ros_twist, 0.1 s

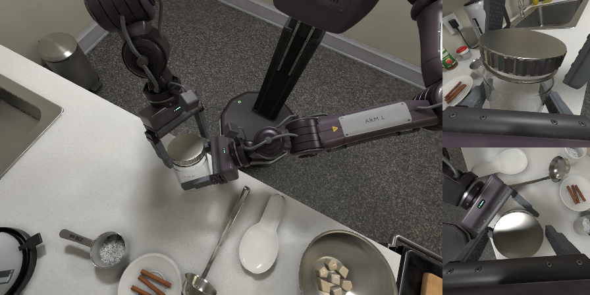R 651 -98 184, 26 44 -86, 95 -27 15, 99. L 677 -86 107, 60 -71 -38, -80 -49 -35, 85. Camera 799 29 652, -36 -12 -92, -47 88 7

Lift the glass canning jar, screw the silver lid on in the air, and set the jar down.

right_twist: {linear: {x: 0.001, y: -0.005, z: -0.003}, angular: {x: -0.57, y: -0.04, z: 0.26}}
right_gripper: {position: 0.059}
left_twist: {linear: {x: -0.003, y: 0.001, z: 0.001}, angular: {x: 0.00, y: 0.00, z: 0.00}}
left_gripper: {position: 0.075}
